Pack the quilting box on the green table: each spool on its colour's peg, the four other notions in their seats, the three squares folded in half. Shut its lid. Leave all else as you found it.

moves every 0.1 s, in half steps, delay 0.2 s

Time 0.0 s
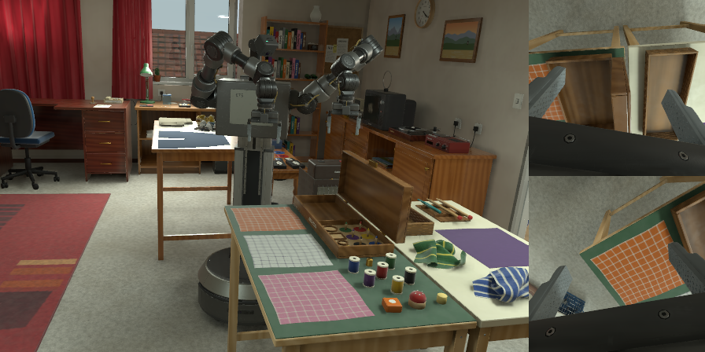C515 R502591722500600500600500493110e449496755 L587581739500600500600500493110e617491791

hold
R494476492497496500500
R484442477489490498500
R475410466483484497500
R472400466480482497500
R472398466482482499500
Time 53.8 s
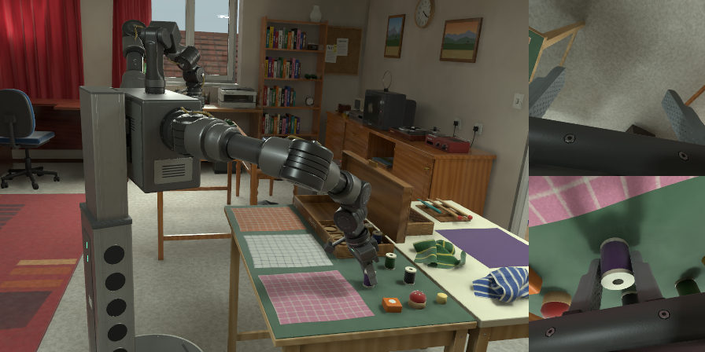C515 R584654548538592509479500598031e526559498 L425581742500600500448500585110e365491736

R500500500500500500494
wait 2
R500484500
R500468500
R501444502
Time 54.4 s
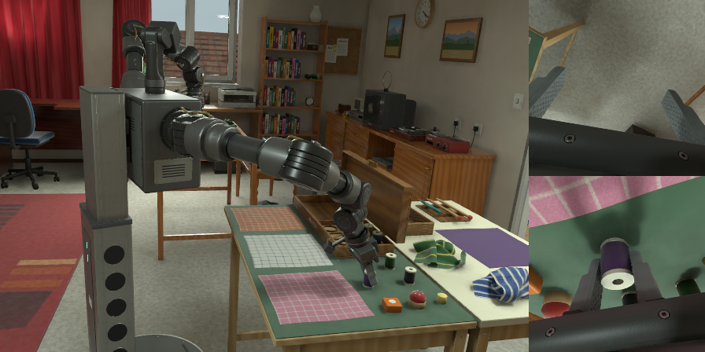C515 R584654548538592508479500598031e526559498 L425581742500600500448500585110e365491736

R499430506
R500420527
R500420552
R502436580
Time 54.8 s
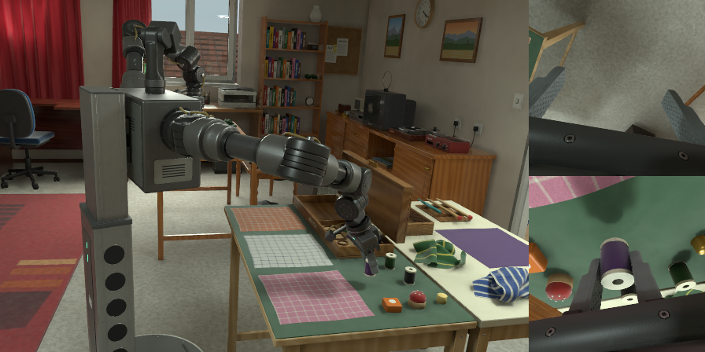C515 R584643548538592509479500598031e524556496 L425581742500600500448500585110e365491736

R503454599e553470573
R503472609e556468588
R502482612
R502490612
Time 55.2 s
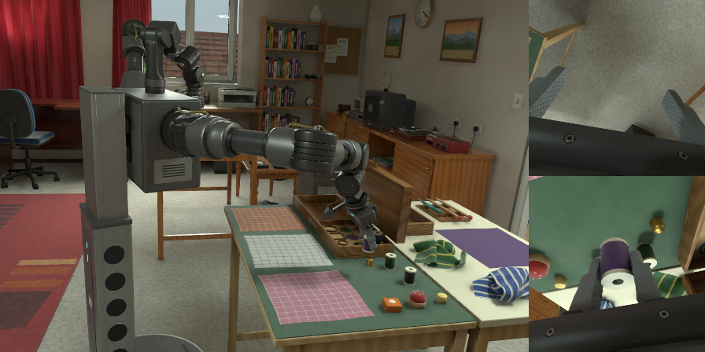C515 R585632564538592509479500598031e530551504 L425581742500600500448500585110e365491736

R502492612
R500500612
R501504613
R501508613
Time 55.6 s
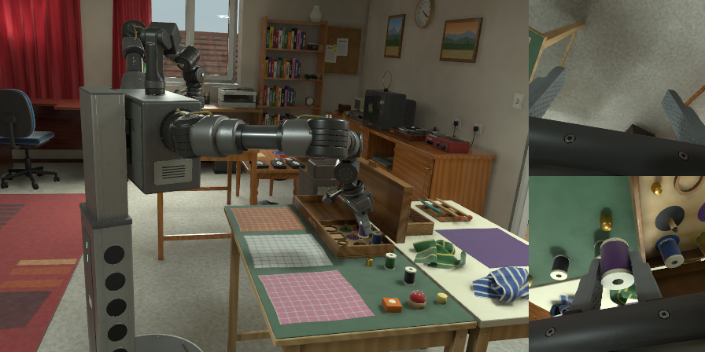C515 R585630587538592508479500598031e542547527 L425581742500600500448500585110e365491735

R501510610e524496611
R500514606
R500518599
R500526579
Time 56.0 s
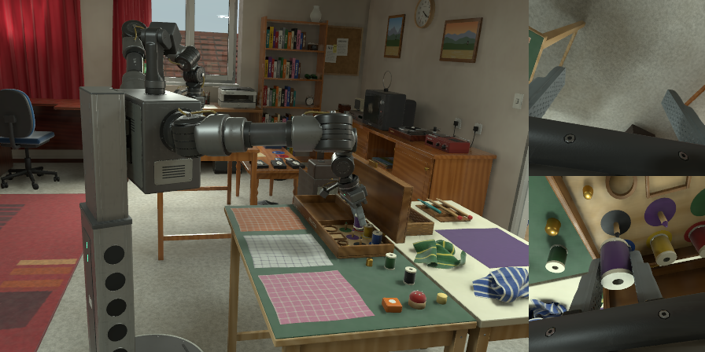C515 R586632609538592508479500598031e547547547 L425581742500600500448500585110e365491736

R499528560
R502526533
R499524513
R500514500
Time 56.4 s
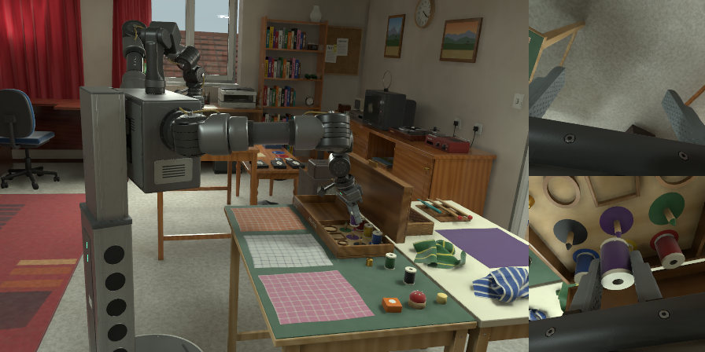C515 R586637621538592508479500598031e548551560 L425582742500600500448500585110e365491736

hold
hold
hold
R500500500
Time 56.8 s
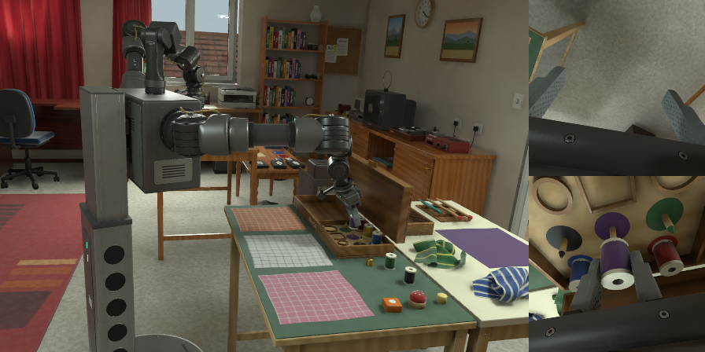C515 R586639621538592508479500598031e548552560 L425581742500600500448500585110e365491736

R500504500
R500510500
R500512500
R500512500
R500512500
R500512500
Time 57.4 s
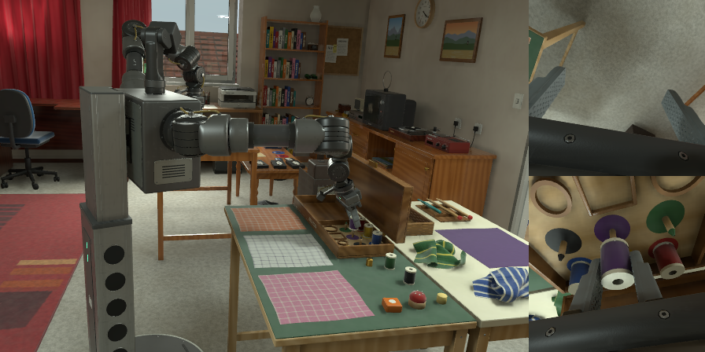C515 R586640621538592508479500598031e548553560 L425581742500600500448500585110e365491736

R500512500
R500512500
R500512500
R500512500
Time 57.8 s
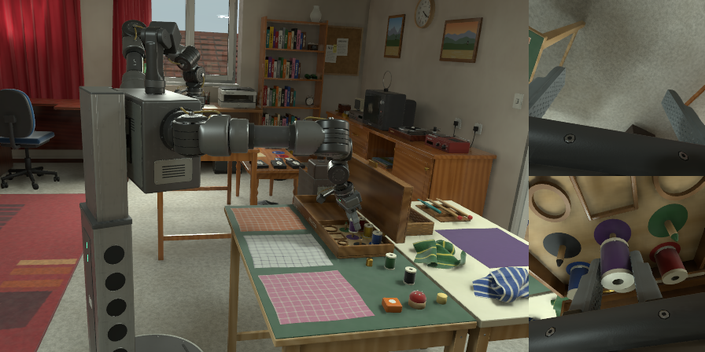C515 R586643621538592508479500598031e548554561 L425581742500600500448500585110e365491736

R500512500
R499512498
R499512498
R499512498
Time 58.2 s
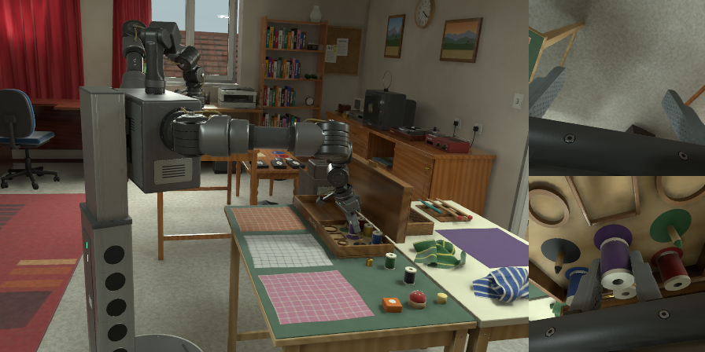C515 R586645621538592508479500598031e548556561 L425581742500600500448500585110e365491736

R500512500
R500510500
hold
hold
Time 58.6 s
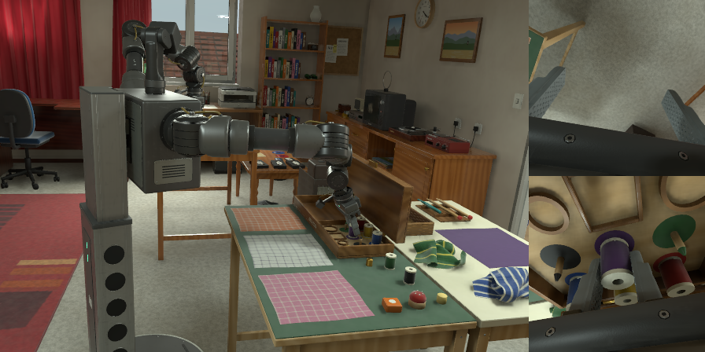C515 R586647621538592508479500598031e548557561 L425581742500600500448500585110e365491736

R500500500500500500512
hold
hold
hold
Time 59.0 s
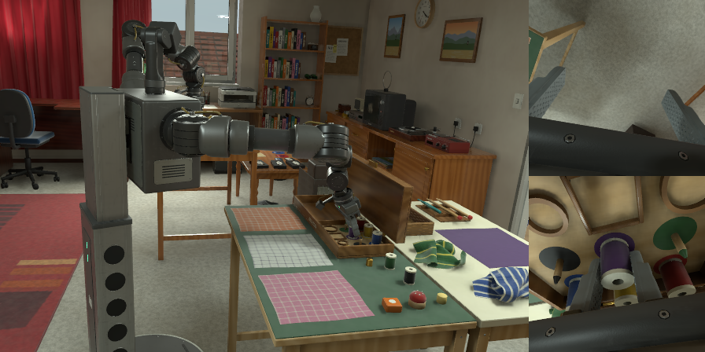C515 R586648621538592508479500598034e548558561 L425581742500600500448500585110e365491736

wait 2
R497486500e498484501
R494470499
R490448500
R490438493
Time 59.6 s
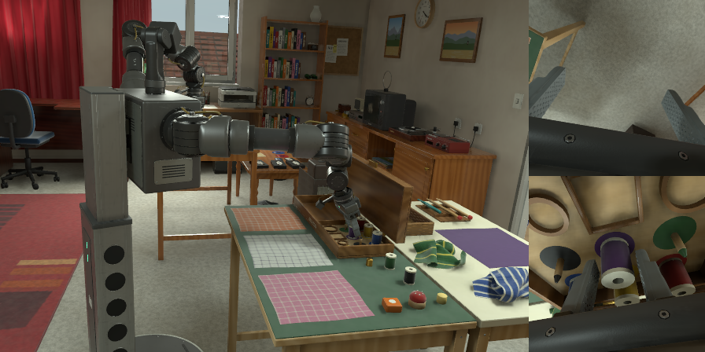C515 R585646621538592508479500598043e548555561 L425581742500600500448500585110e365491736

R499436468
R515444439498500501503
R529462417e493476423
R539478407e491484420
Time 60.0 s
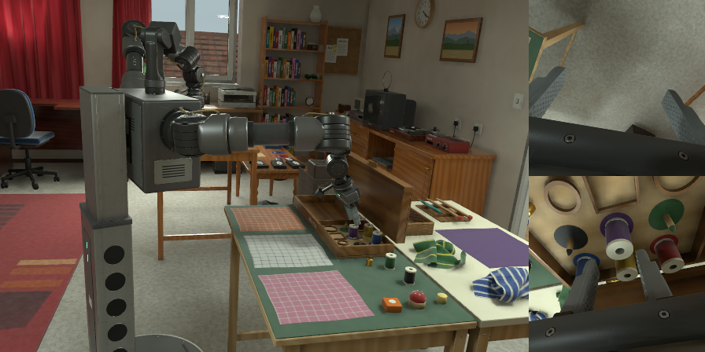C515 R584636618538592508479500598043e548550558 L425582742500600500448500585110e365491736

R544494404e488494419
R545502405e486506419
R546510407e485510429
R547518409e485514435
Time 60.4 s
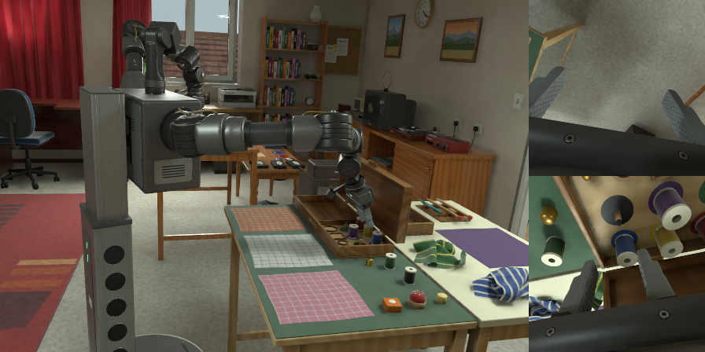C515 R592632600538592508478500598046e546547543 L425581742500600500448500585110e365491736

R547530411500500500503e486516446
R544540418
R538560440
R531570465
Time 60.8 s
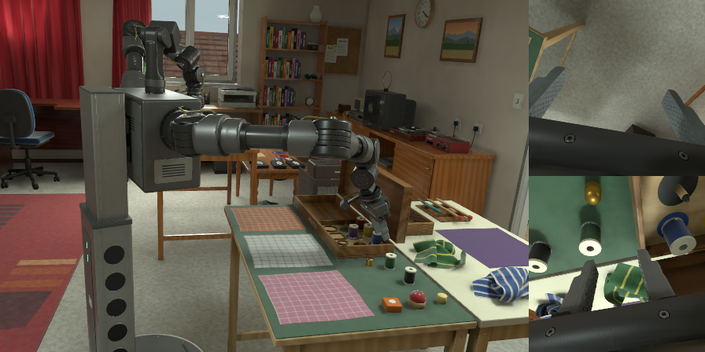C515 R600636583537592508478500598047e543550531 L425581742500600500448500585110e365491736

R522574486
R516564498
R510546503
R504530502
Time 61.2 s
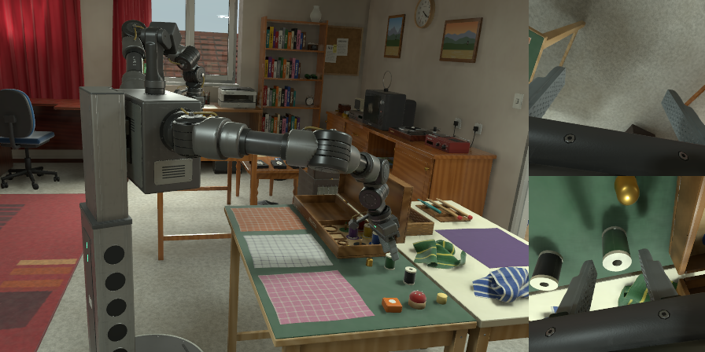C515 R606649577537592508478500598049e543557529 L425581742500600500448500585110e365491735

R503514500
R500506500
hold
R498500501500500500494
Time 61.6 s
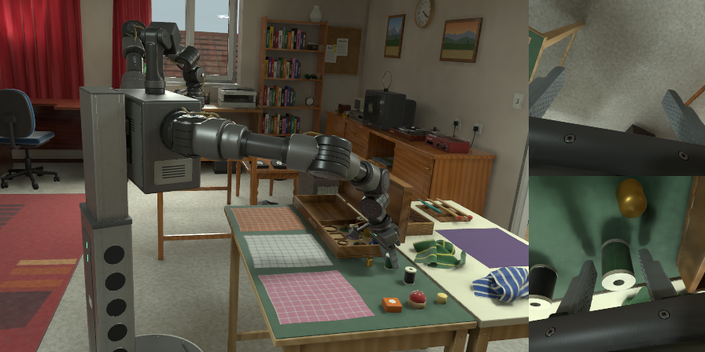C515 R607654577537592508478500598049e544561531 L425581742500600500448500585110e365491735

hold
hold
R500498500500500500494
hold
R500500500500500500494
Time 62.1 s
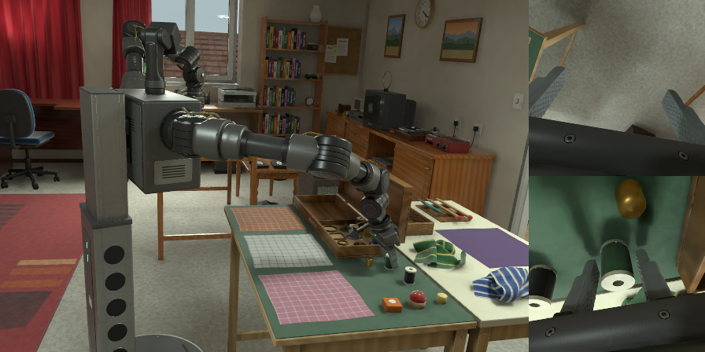C515 R607654577537592508478500598037e544561532 L425581742500600500448500585110e365491735

hold
R500500500500500500494
hold
hold
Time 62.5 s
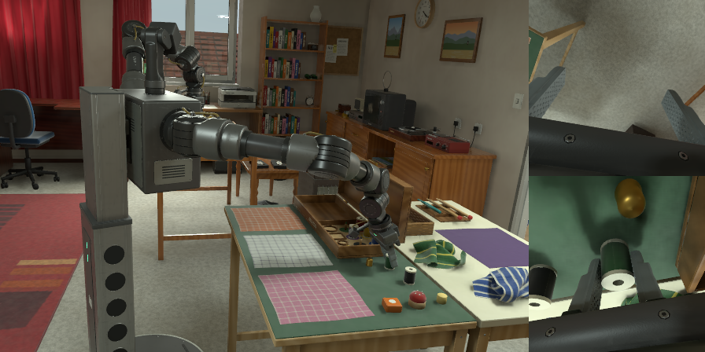C515 R607654577537592508478500598032e544561532 L425581742500600500448500585110e365491735

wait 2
R500486500e500484500
R500468500
R500446500
R498434501
R495416514500498500500
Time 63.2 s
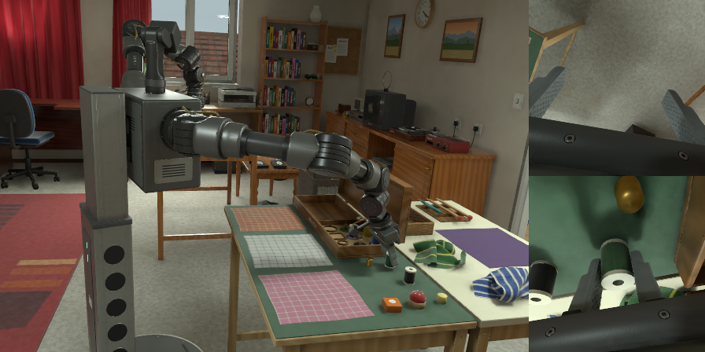C515 R607651577538592508478500598031e544559531 L426581742500600500448500586110e365491736

R488412528500496500500
R476424555500494500500
R467444576500492500500e508462539
R459464594500492500500
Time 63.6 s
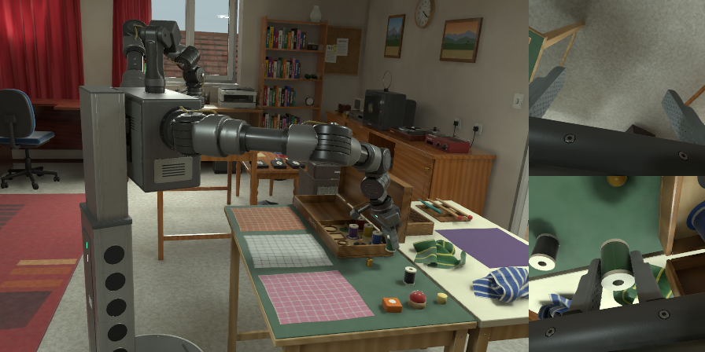C515 R606635581538592509477500597031e543550530 L425581742500600500448500585110e365491736

R459476599500492500500
R457484601500492500500
R459492599500492500500
R457498601500492500500
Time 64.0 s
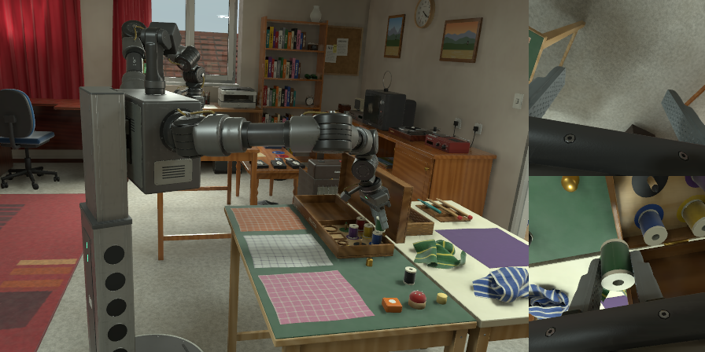C515 R599629596537592511472500596031e545546537 L425581742500600500448500585110e365491735

R457502601501492502500e508494579
R455506602501492502500
R457510601500492500500
R459520594
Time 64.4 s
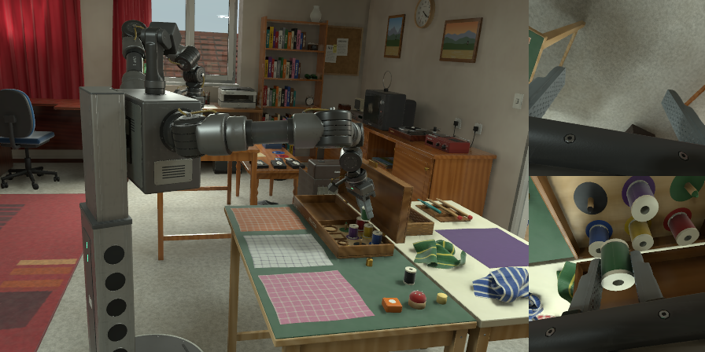C515 R591628615537592513468500595031e547546551 L425581742500600500448500585110e365491735

R464526586
R475538560
R486544535
R494540512e500520520
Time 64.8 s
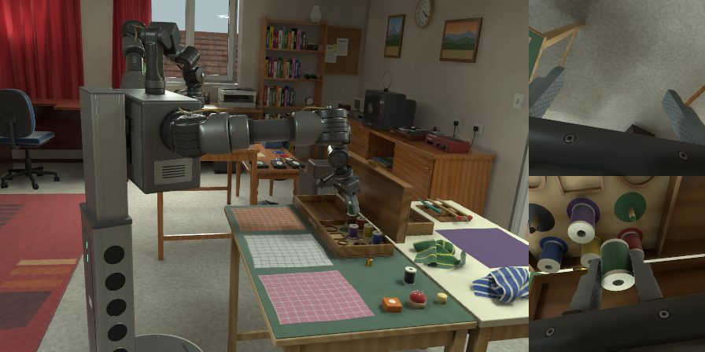C515 R584631633536592514464500593031e547547567 L425581742500600500448500585110e365491735

R498528501
R499514498
hold
hold
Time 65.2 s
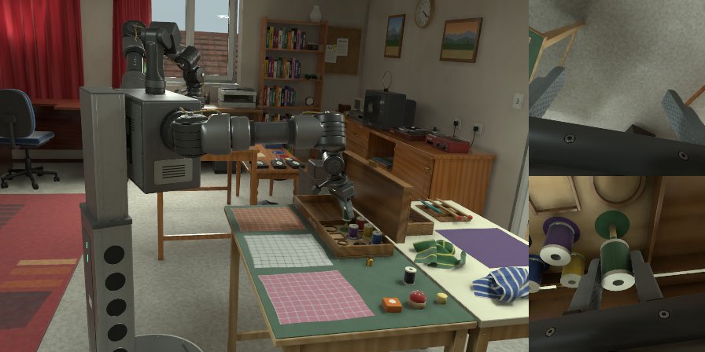C515 R582638637536592514464500593031e547551572 L425581742500600500448500585110e365491736

hold
hold
R500502500
R500508500
R500512500
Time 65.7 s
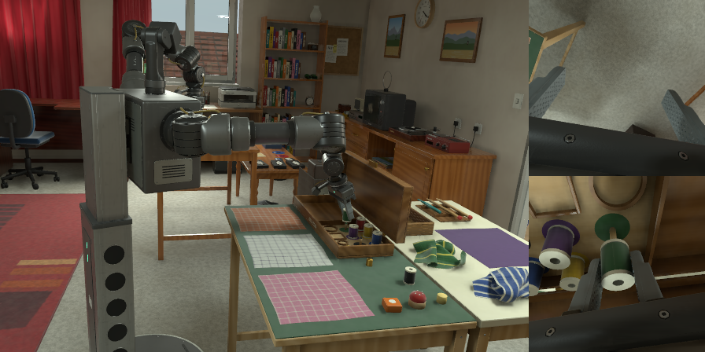C515 R582639637536592514464500593031e547552572 L425581742500600500448500585110e365491736

R500512500
R500512500
R499512498
R499512498
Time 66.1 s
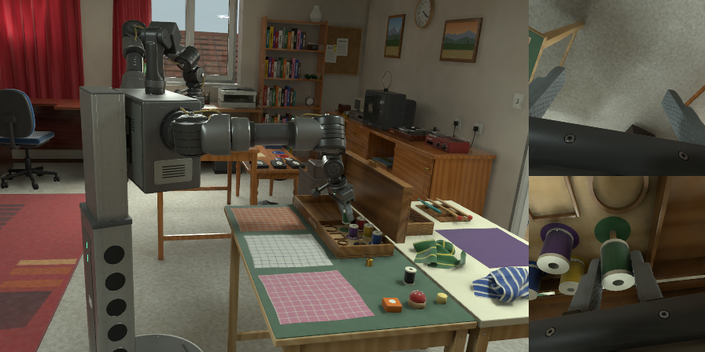C515 R582641637536592514464500593031e547554573 L425581742500600500448500585110e365491736

R500512500
R500512500
R500512500
R500512500
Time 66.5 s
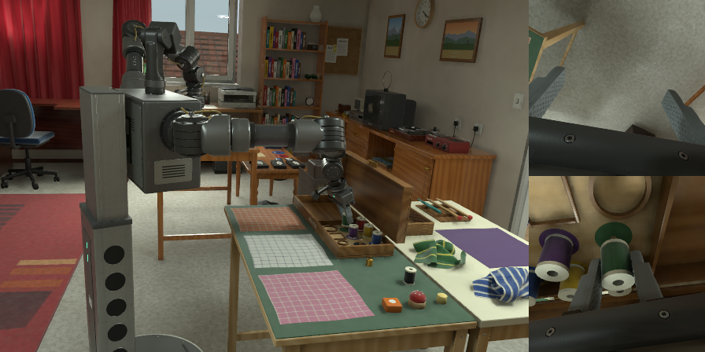C515 R582644637536592514464500593031e547555573 L425581742500600500448500585110e365491736

R500512500
R500512500
R500512500
R500510500
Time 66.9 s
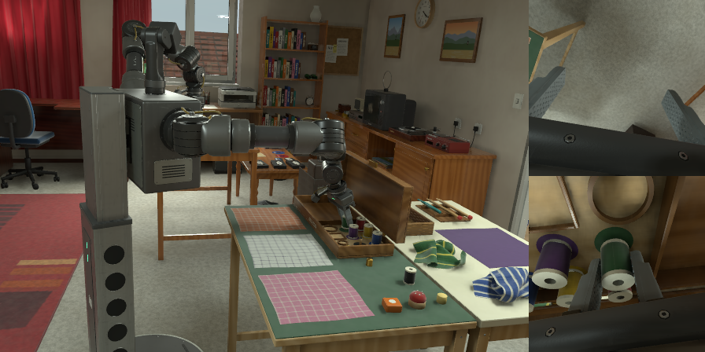C515 R582646637536592514464500593031e547556573 L425581742500600500448500585110e365491736

R500508500
R500506500
hold
hold
